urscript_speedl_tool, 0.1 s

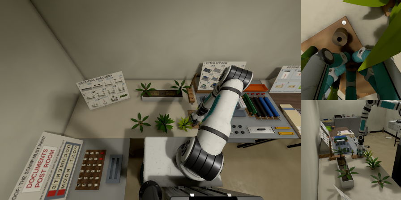R 412 1016 421, 0 100 0, -11 0 99, 15, tips 0 -15 147, 16 -5 146, 9 14 146, -8 12 146, -13 -5 145. Base. Head 0 57. Camera 1049, 0 84 54, 100 0 0

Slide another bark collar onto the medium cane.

speedl(in_tool([0.000, 0.000, 0.000, 0.00, 0.00, 0.00]), a=5)
rq_move(255)
set_thumb([0.000, -0.010, 0.019])
set_index([0.020, -0.010, 0.020])
set_middle([0.010, 0.020, 0.020])
set_ring([-0.010, 0.020, 0.020])
set_little([-0.020, -0.010, 0.020])
set_base([0.000, 0.000, 0.00])
set_head([0.00, 0.00])
